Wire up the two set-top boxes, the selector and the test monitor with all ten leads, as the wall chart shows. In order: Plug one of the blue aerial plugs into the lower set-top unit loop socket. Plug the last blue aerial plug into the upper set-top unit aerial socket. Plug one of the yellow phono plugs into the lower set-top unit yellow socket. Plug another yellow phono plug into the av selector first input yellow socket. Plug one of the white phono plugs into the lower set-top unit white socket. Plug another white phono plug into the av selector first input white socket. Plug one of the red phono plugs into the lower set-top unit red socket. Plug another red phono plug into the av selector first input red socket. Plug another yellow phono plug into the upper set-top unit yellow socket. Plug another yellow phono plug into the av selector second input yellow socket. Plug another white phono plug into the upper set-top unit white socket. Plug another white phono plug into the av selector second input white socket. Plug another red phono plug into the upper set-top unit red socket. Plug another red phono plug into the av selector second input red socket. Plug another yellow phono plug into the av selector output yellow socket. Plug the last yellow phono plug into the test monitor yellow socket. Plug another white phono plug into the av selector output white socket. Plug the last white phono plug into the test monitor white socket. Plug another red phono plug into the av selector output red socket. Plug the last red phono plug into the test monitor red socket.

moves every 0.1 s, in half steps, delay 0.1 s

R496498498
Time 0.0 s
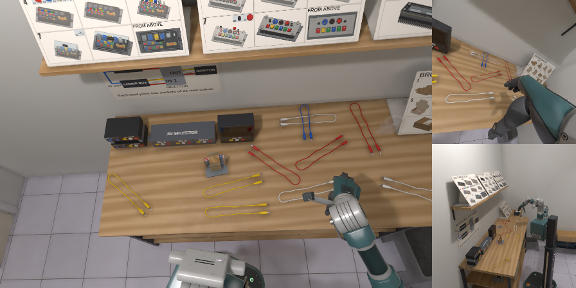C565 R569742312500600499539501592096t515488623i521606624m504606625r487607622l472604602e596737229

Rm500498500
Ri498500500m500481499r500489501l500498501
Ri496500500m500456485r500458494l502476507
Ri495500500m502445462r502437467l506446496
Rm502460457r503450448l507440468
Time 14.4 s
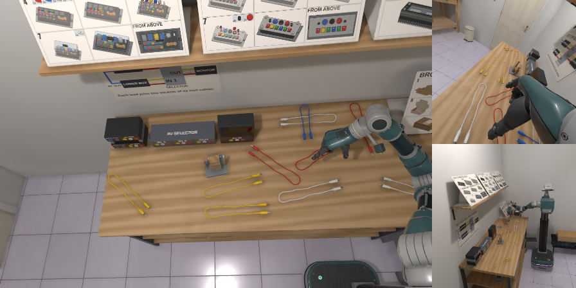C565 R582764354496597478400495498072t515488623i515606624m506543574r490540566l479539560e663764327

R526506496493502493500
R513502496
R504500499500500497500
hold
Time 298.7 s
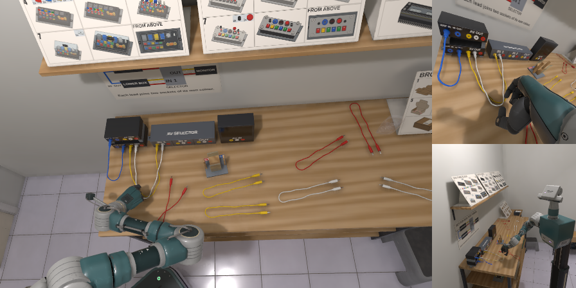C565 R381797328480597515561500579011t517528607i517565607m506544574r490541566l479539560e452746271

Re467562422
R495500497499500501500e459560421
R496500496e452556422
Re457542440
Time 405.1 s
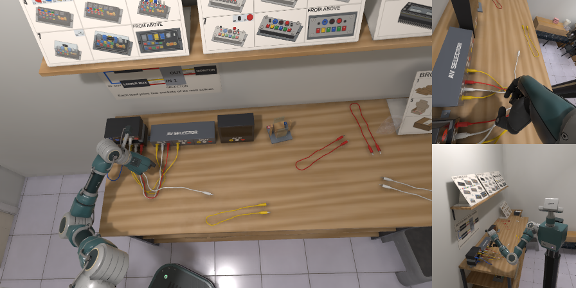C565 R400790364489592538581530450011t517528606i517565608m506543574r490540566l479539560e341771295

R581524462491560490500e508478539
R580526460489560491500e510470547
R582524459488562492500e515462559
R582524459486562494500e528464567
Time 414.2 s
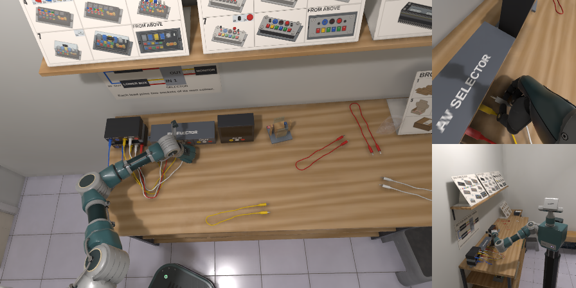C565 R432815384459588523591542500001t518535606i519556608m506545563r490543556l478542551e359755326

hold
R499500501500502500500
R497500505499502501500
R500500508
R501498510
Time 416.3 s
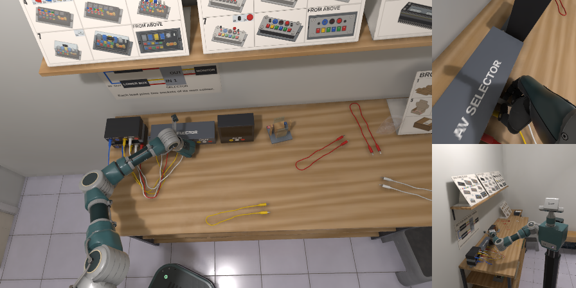C565 R431815391459588523590543498000t516536605i519556608m506545563r490543556l478542551e363754328

hold
hold
R499500499500500500500t503511495i503489494
R501500489t501500500i500499500
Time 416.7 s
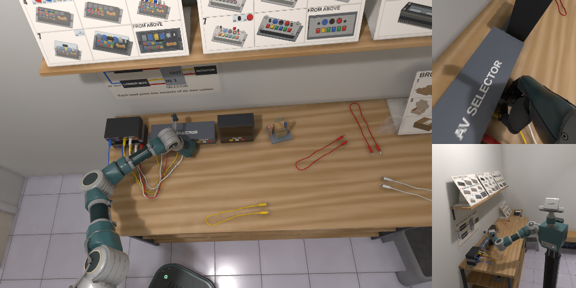C565 R431815390459588523591542498000t516536606i519556608m506545563r490543556l478542551e363755328

R501500489500500500500t500499500i500501500
Rt499499500i500502500
R499498493t499498499
Rt499497500i500502500
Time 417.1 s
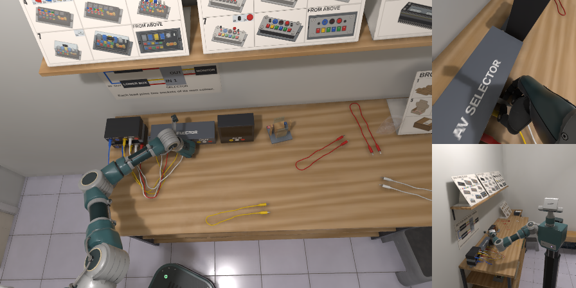C565 R431815390459588523591542498003t516534606i518558608m506545563r490543556l478542551e362755327

Rt500493501i499508499m500499504r500499502l500498502
Rm500498507r500498506l500499503
R503492495t501498500i499505500m500498507r500500505l501498506
R506484492m500499507r500499503
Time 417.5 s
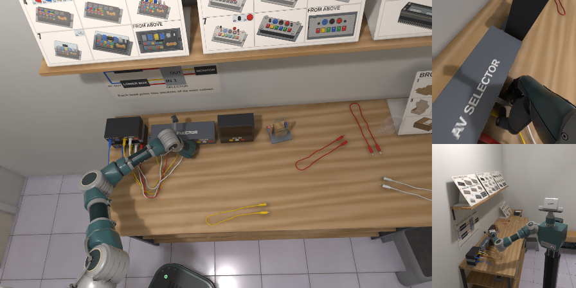C565 R431815389459588523591542498012t516527607i518566607m506543569r490541561l478540555e362754327

R512472484m500500505r500500502l500500503
R516464473503500500500i500499500r500500502l500500502
R514458453r500500502l500500502
R509460438504498502500r500500502
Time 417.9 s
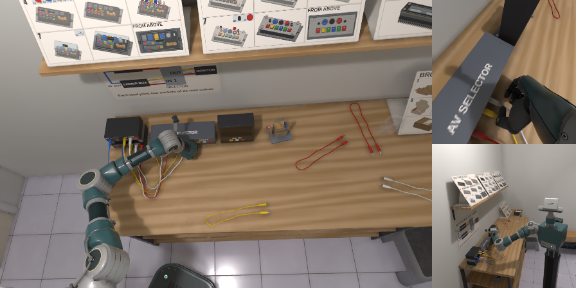C565 R434808384459588524591542498011t517528606i517565608m506543574r490541564l478540559e360752327

R508466440504498502500r500500502
R507474456r500500502
R503486476503500500500r500499501
R502496490
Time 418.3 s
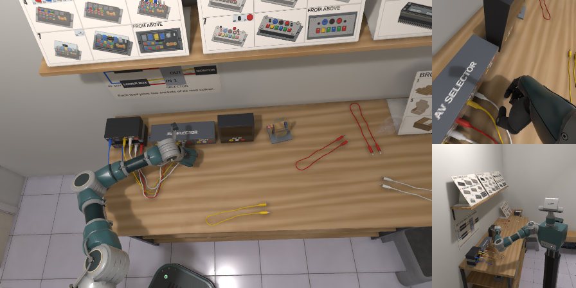C565 R435802374459587526590543500011t517529606i517565608m506543574r490541566l478540559e357751326

R502500496500500500500
hold
R500496497t500497500i500503500
R489488494500510494500t500492501i499509500
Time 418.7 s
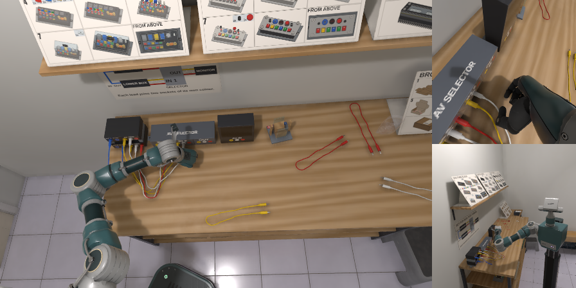C565 R435802374459587526590543500011t517528606i517566608m506543574r490540566l478540559e356751326

R472478487499522490500t498487502i498513501
R454464479497536484500t497485509i498516509
R442454474497546481500t498485514i498517517
R436450474494550478500t500485514i500513514
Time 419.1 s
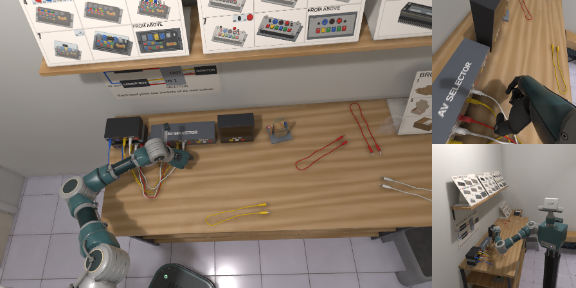C565 R427796371475591533592533478039t515511616i515586619m506543574r490540566l478540559e344749317

R436450474490552480500t501488509
R439450474488552481500t502494503i500503501
R440450476488552481500t501498501
R439450474487552482500t500499500
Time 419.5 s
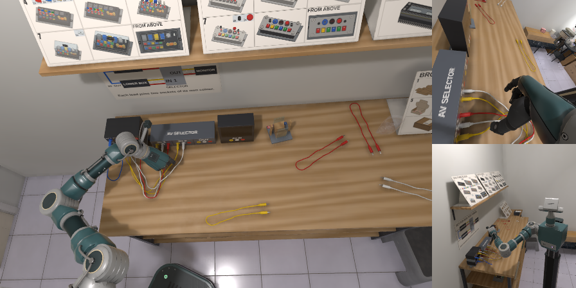C565 R414786366501595531580518443053t516500624i515593625m506543574r490540566l478540559e334747307

R439450474484552482500t499499500
R447454477484546485500
R456462481486538491500
R468472486489528494500
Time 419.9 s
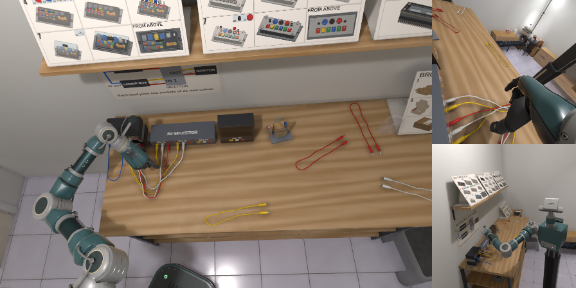C565 R403776362519596518558504419054t515499624i515594625m506543574r490540566l478540559e332743305

R479480489492520497500
R490490492496510498500
hold
hold
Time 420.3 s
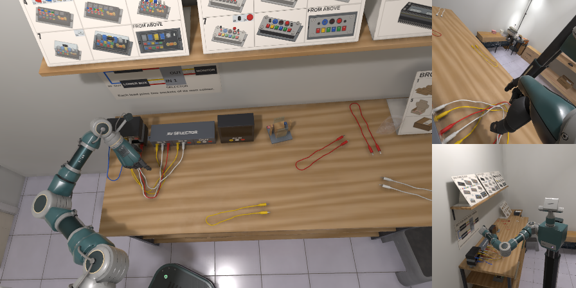C565 R400774360523596513551499414055t515499624i515594625m506543574r490540566l478540559e332742306

hold
B499499500
B495498500
B490496500
R503498497 B484493500
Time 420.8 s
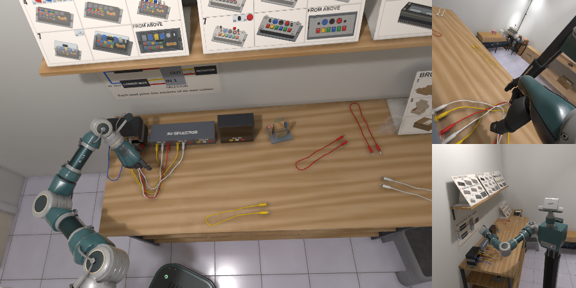C565 R402774361523597513551499414055t515499624i515594625m506543574r490540566l478540559e334742306

B479491500
B473489500
B469487500
B464484500
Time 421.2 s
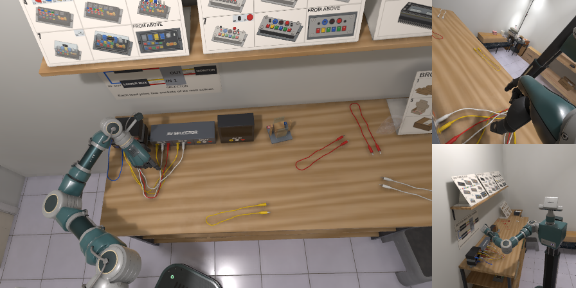C565 R414774360523597513551499414055t515499624i515594625m506543574r490540566l478540559e346742306

B459482500
B455480500
B451479500
B448477500
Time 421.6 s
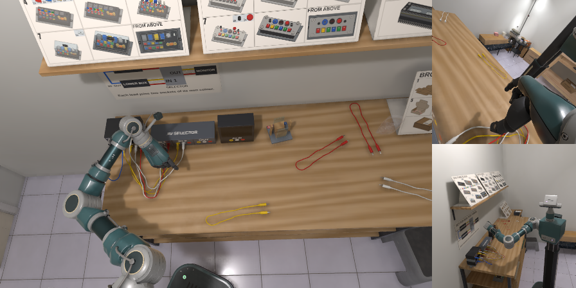C565 R434774360523597513551499414055t515499624i515594625m506543574r490540566l478540559e366742306

B444476500
B441474500
B438473500
B436472501
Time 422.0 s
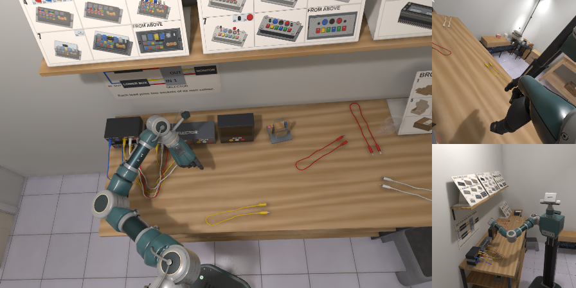C565 R461774360523597513551499414055t515499624i515594625m506543574r490540566l478540559e393742306

B434472501
B432471500
B431470500
B430470500
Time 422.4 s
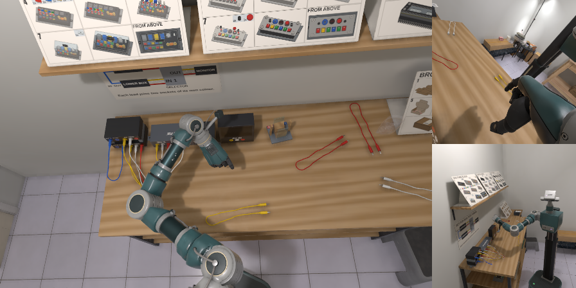C565 R492774359523597513551499414055t515499624i515594625m506543574r490540566l478540559e424742305

B430470500
B430470500
B431470500
B432470500
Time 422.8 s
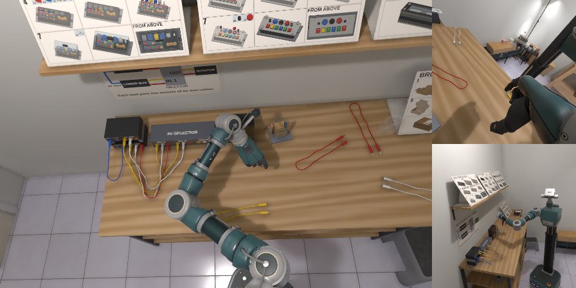C565 R524774359523597513551499414055t515499624i515594625m506543574r490540566l478540559e456742305

B433471500
B435472500
B437473500
B440474501
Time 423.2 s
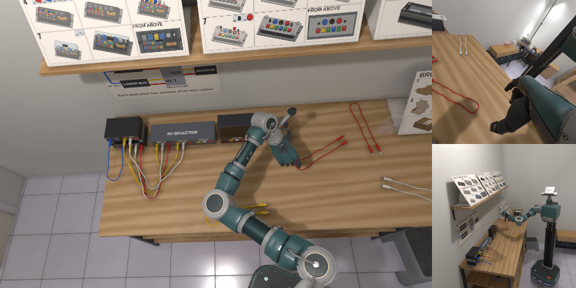C565 R554774359523597513551499414055t515499624i515594625m506543574r490540566l478540559e487742304

B443475501
B446477500
B450478500
B454480500
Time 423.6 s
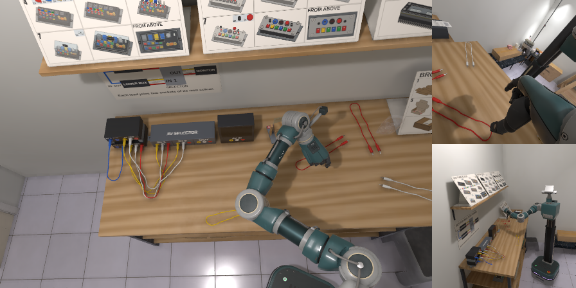C565 R580774358523597513551499414055t515499624i515594625m506543574r490540566l478540559e512742304

B458482500
B462484500
B467486500
B473488500
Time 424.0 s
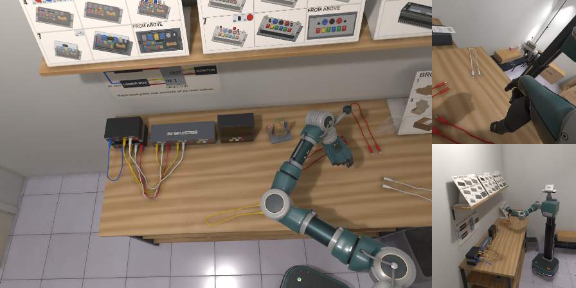C565 R597774358523597513551500414055t515499624i515594625m506543574r490540566l478540559e529742304

B478490500
B483492500
B488495500
B493497500
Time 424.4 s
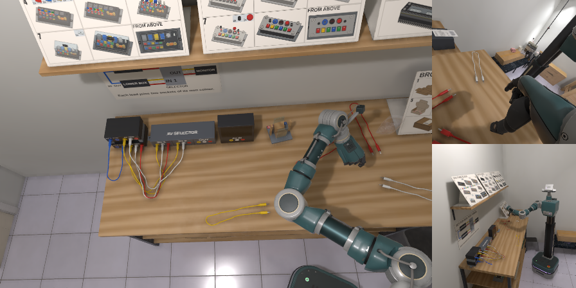C565 R606774358523597513551499414055t515499624i515594625m506543574r490540566l478540559e538742304

hold
hold
hold
hold
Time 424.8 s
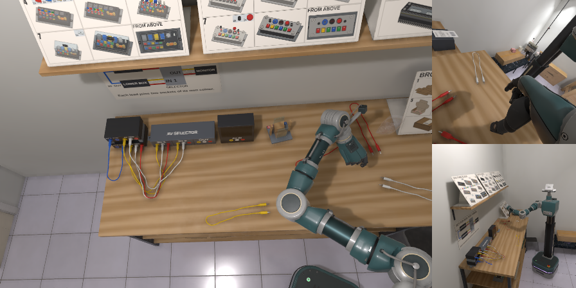C565 R606774358523597513551499414055t515499624i515594625m506543574r490540566l478540559e539742304

hold
R503514516e506482516
R502532541e517480531
R502554568e538498549
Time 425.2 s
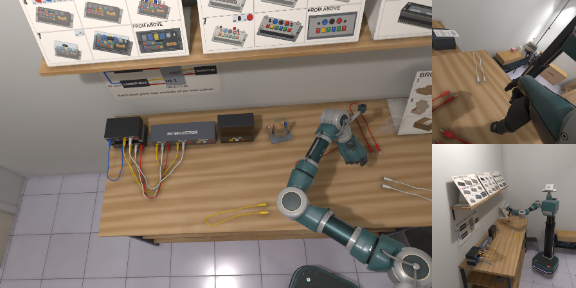C565 R607777362523597513551499414055t515499624i515594625m506543574r490540566l478540559e540740307

R504570585e558516561
R505578592501502501500e573520569
R504576591501502501500e584514573
R503566581
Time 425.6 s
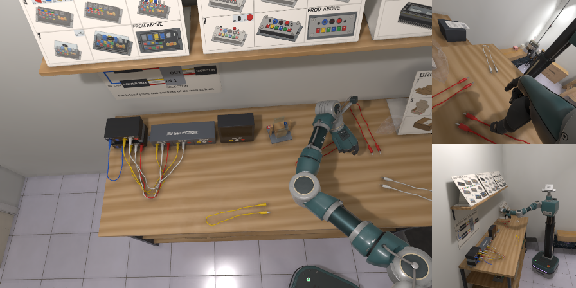C565 R607793382523597512550499413055t515499624i515594625m506543574r490540566l478540559e554743320

R503554567
R503540545503500500500
R501526528
R501512513
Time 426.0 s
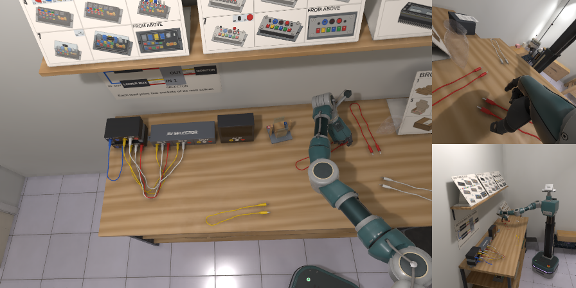C565 R608803394523597512549499413055t515499624i515594625m506543574r490540566l478540559e568744329

R501502501501500501500
hold
hold
R509500513505500503500
R515502529511500506500
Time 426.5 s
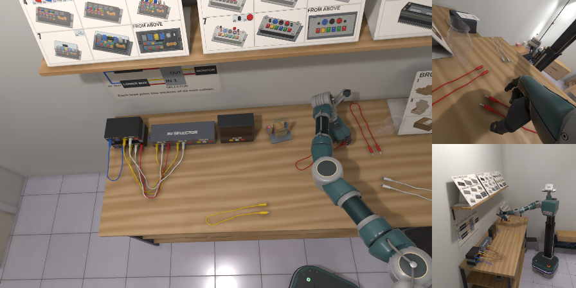C565 R608803395522597513549500413055t515499624i515594625m506543574r490540566l478540559e571744330

R526504544514500509500
R527508548516500509500
R523520538515500508500
R513532521511500506500
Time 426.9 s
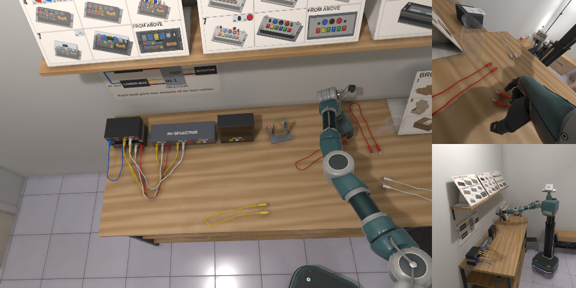C565 R612805406517596523549512414055t515499624i515594625m506543574r490540566l478540559e584742336

R505534503
R503528495
R502516490
hold
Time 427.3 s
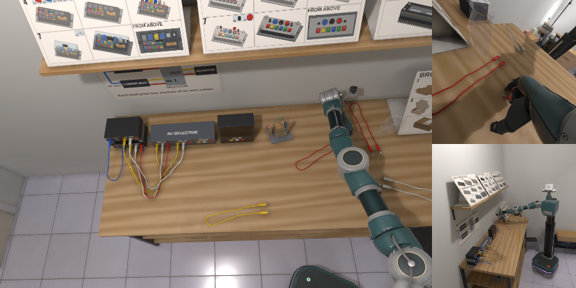C565 R613812409515595526549516414055t515499624i515594625m506543574r490540566l478540559e594743338

hold
hold
hold
R502486490t500501500
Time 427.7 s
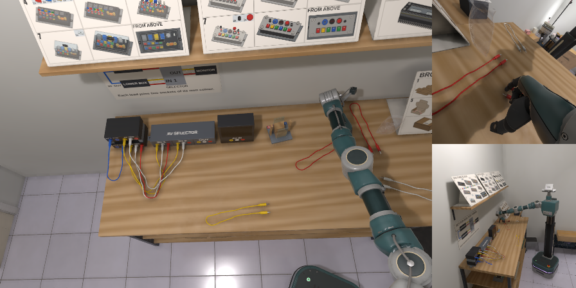C565 R613812409515595526549516414055t515499624i515594625m506543574r490540566l478540559e594743338

R502472490
R502454490
R509444486499500499500t500499500
R538456474493500495500t500499500e477488499
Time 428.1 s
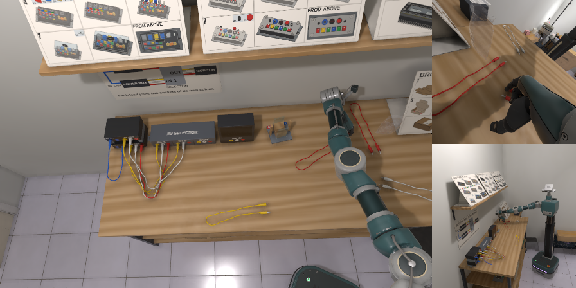C565 R613806408515595526549516414054t515500624i515594625m506543574r490540566l478540559e584741336

R569478463488500492500
R579496459485500492500
R576502462485502492500
R557504468489502494500
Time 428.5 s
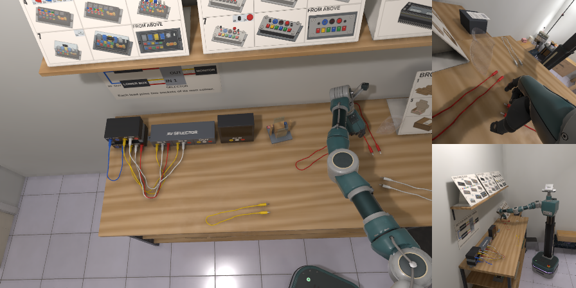C565 R627802401519597517549506413055t515499624i515594625m506543574r490540566l478540559e583743335

R540502475493500495500
R519500485
R506498492499500499500
R502498496
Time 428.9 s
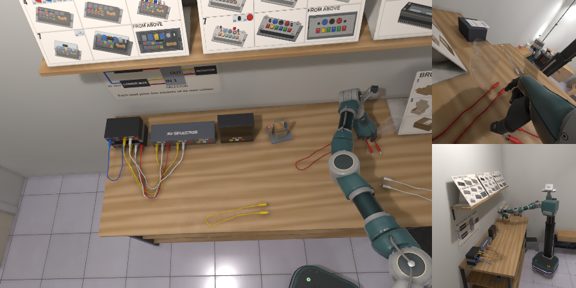C565 R634803397522597513549501413055t515499624i515594625m506543574r490540566l478540559e584745335

hold
hold
R500498494
hold
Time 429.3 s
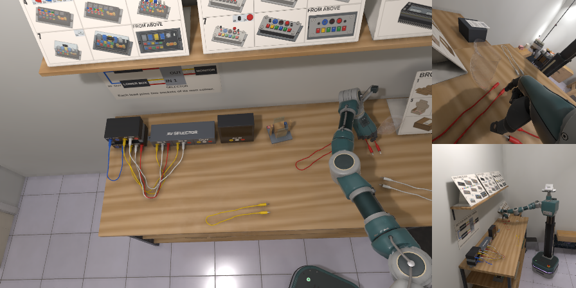C565 R634803397522597513549500413055t515499624i515594625m506543574r490540566l478540559e584745335

B503501500
B513505500
B526510500
B537515499
